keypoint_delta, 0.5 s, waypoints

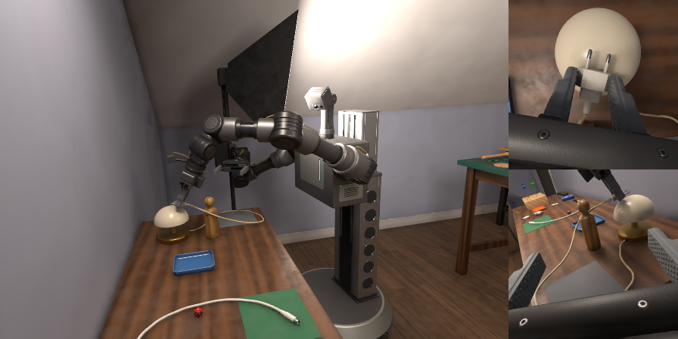R -128 324 1289, -27 7 -96, -96 0 27, 110. L -275 350 1011, -46 89 0, 10 5 99, 34. Camera 488, -1 24 97, 100 5 0

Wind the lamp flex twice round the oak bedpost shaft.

R500500500 L555547610475484474478486542
